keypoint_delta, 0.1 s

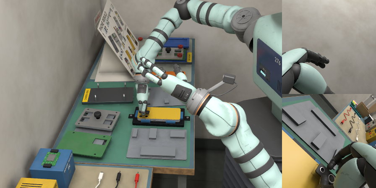R -21 832 1191, 0 100 0, -16 0 -99, 8, tips 15 24 91, 15 52 92, 5 37 55. L 28 421 800, -37 -17 91, 83 39 41, 81, tips 13 10 103, 18 -89 104, 3 -89 105. Base. Camera 872, -2 53 85, 100 4 0

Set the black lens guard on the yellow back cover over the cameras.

R497499496498499490501499506t500503498i501496498m500500500 L500499500501500500501500500 B500500500
